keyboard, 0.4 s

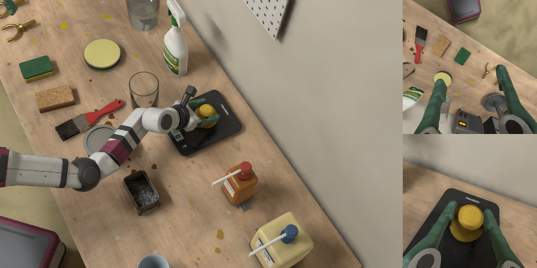R 106 1232 758, 68 53 50, 60 0 -80, 52. L -488 987 917, 0 100 0, -97 0 26, 100. Camera 1293, 6 87 48, 100 -7 0

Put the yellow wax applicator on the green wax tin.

R> a1 x24
